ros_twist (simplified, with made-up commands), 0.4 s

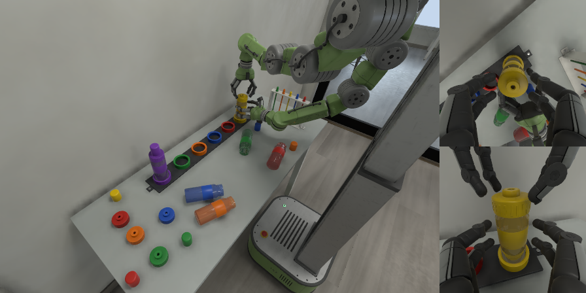R 539 -114 849, 96 -20 -21, -20 -98 0, 69, tips 19 -43 146, 18 42 146, -18 42 146, -18 -43 146. L 557 -118 925, 0 1 -100, -60 -80 -1, 58, tips 19 37 146, 18 -37 146, -18 -38 146, -18 37 146. Base. Camera -3 755 1507, 46 -57 -69, -76 -64 2

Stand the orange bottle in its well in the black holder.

right_twist: {linear: {x: -0.105, y: 0.019, z: 0.021}, angular: {x: 0.00, y: 0.00, z: 0.00}}
right_gripper: {position: 0.072}
right_thumb: {thumb_x: 0.000, thumb_y: 0.000, thumb_z: 0.000}
right_index: {index_x: 0.000, index_y: -0.002, index_z: 0.002}
right_middle: {middle_x: 0.000, middle_y: -0.002, middle_z: 0.003}
right_ring: {ring_x: 0.000, ring_y: 0.003, ring_z: 0.002}
left_twist: {linear: {x: -0.001, y: -0.002, z: 0.134}, angular: {x: 0.00, y: 0.00, z: 0.00}}
left_gripper: {position: 0.061}
left_thumb: {thumb_x: 0.000, thumb_y: 0.000, thumb_z: 0.000}
left_index: {index_x: 0.000, index_y: 0.000, index_z: 0.000}
left_middle: {middle_x: 0.000, middle_y: 0.002, middle_z: 0.001}
left_ring: {ring_x: 0.000, ring_y: 0.000, ring_z: 0.000}
cmd_vel: {linear: {x: 0.000, y: 0.000}, angular: {z: 0.000}}
